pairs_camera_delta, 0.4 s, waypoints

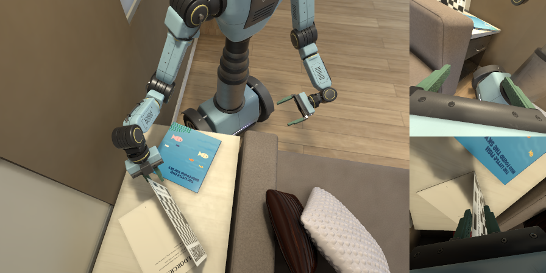R -172 156 790, 27 74 61, 87 -46 17, 26. L 391 -114 1084, -91 38 15, -32 -89 32, 110. Camera 1505, -2 -44 -90

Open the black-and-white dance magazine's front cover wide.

R: position x=+6 y=-4 z=+2 rotation rx=+1.0 ry=-4.3 rz=-2.3 grip=-26 | L: position x=+0 y=+0 z=+0
